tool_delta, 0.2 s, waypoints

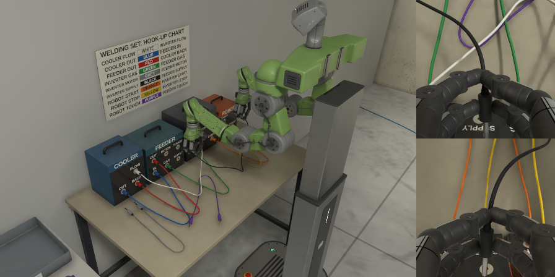R 201 1011 1843, 0 100 0, -67 0 -74, 0, tips 19 -1 145, 18 10 147, -18 13 145, -18 -13 145. L -66 1058 1551, 1 100 0, -67 0 -74, 0, tips 18 0 145, 18 -9 148, -18 -12 146, -18 13 146. Base. Camera 1227, 0 53 85, 100 -1 0

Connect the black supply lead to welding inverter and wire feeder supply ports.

R498555506500500499500t500526482i500459471m500462476r500536478 L495494556500499500501t500474482i500541469m500540474r500461474
